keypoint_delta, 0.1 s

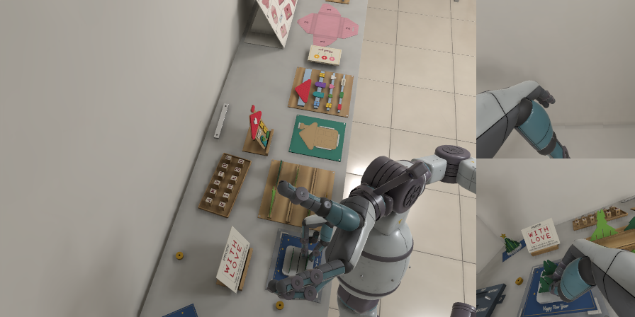R 201 1269 471, -30 61 -74, -89 11 45, 0, tips 21 46 153, 25 66 155, 9 56 78. L 61 578 242, -92 -39 -6, 7 -30 95, 119, tips 21 14 152, 30 -130 154, 6 -130 154. Base. Camera 1314, -1 83 55, 100 2 0

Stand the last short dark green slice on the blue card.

R500501500t501499500i500501500m500500500 L500500500t500500500i500500500m500500500 B500500500
